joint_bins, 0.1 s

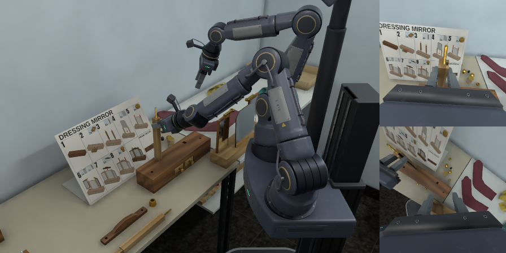R joints 62 -25 43 115 -2 56 -19, 349 -323 376, 32 -13 -94, -4 -99 12, 48. L joints -74 61 -47 104 150 25 -131, 513 -188 255, 67 -55 -49, -64 -77 -1, 21. Torso joints 577. Base. Camera 398 975 983, -1 -84 -54, -100 1 0

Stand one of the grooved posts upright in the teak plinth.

128 128 128 128 128 128 128 112 128 130 128 128 129 129 128 0 128 128 128 128
